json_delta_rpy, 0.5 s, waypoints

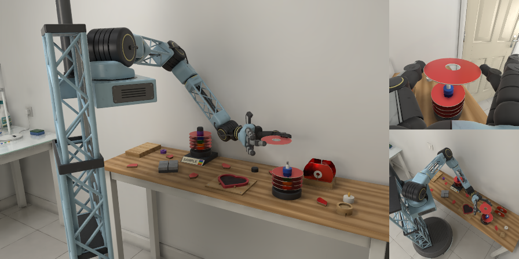R 634 -177 1018, 15 -99 6, -99 -16 -1, 116, tips 0 -74 176, 30 113 166, 0 66 178, -30 115 164. Camera -196 -1181 1403, 42 87 -25, 90 -44 -3

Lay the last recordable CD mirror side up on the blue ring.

{"arm": {"position": {"x": 17.5, "y": -51.9, "z": -17.5}, "rotation": {"roll": 0.0, "pitch": -0.2, "yaw": 0.3}, "grip": 0.67, "thumb": {"thumb_x": 0.0, "thumb_y": 1.4, "thumb_z": 0.7}, "index": {"index_x": 0.0, "index_y": 5.7, "index_z": -5.4}, "middle": {"middle_x": 0.0, "middle_y": -3.2, "middle_z": 0.4}, "ring": {"ring_x": 0.0, "ring_y": 0.1, "ring_z": -0.1}}}
